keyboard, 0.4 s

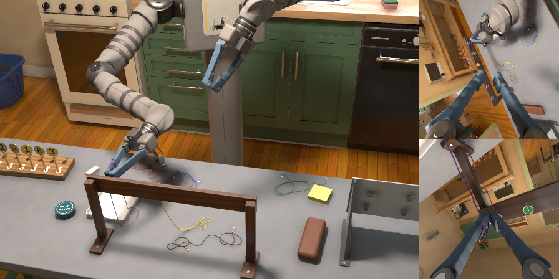R -327 943 1117, -52 18 -83, 79 -25 -55, 1. L -32 740 1250, -54 74 -40, 64 67 37, 20. Camera 1965, -3 60 80, 100 5 0

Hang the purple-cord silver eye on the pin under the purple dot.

R> d8 r2 s5 x1
